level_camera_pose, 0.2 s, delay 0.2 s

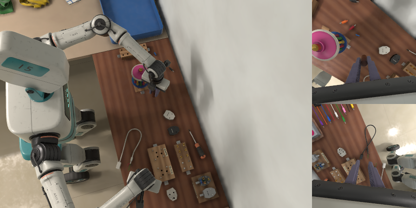R 24 1283 109, 0 100 1, -95 0 30, 29. L 73 1346 579, 1 100 0, 87 -1 -49, 22. Base. Camera 1514, 6 93 36, 100 -6 0
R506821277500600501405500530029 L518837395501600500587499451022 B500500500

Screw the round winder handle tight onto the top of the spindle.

L512815405500600500597500475000
